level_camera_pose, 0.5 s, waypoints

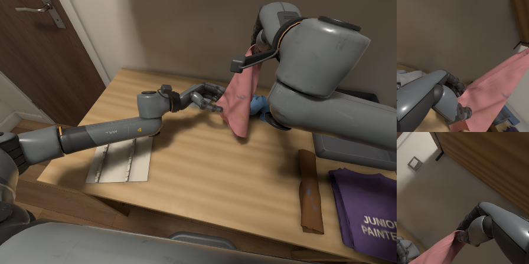R 134 221 394, 3 82 58, 3 -58 82, 0, tips 16 39 125, 24 53 126, 6 50 126, -13 48 121. L 72 428 413, 91 26 -32, -34 1 -94, 29, tips 17 -24 124, 26 -69 125, 6 -69 125, -15 -69 121. Base. Head 8 55. Camera 580, 0 82 57, 100 0 0
R534555348503582558503442582000t500500500i500500500m500500500r500500500 L518607353591526468466501406029t500500500i500500500m500500500r500500500 B500500500 E500500

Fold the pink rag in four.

Rt503519493i499490496m500493497 Lm500499500
